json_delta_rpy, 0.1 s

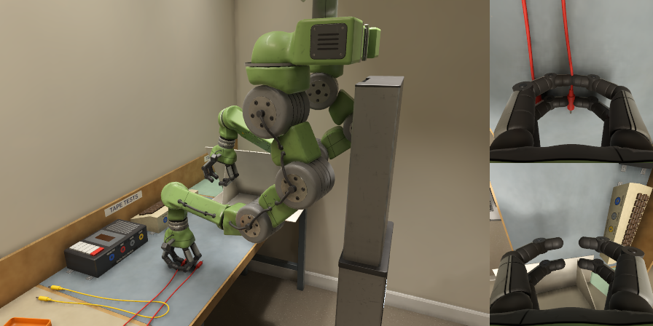R 434 -144 193, 25 4 -97, 97 5 25, 20, tips 18 -18 131, 18 18 130, -18 17 130, -18 -18 130. L 426 125 -4, 1 0 -100, 100 6 1, 0, tips 19 5 129, 18 -5 129, -18 -10 128, -18 10 128. Base. Camera -179 914 660, 41 -86 -31, -91 -42 -2

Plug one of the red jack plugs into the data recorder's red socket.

{}
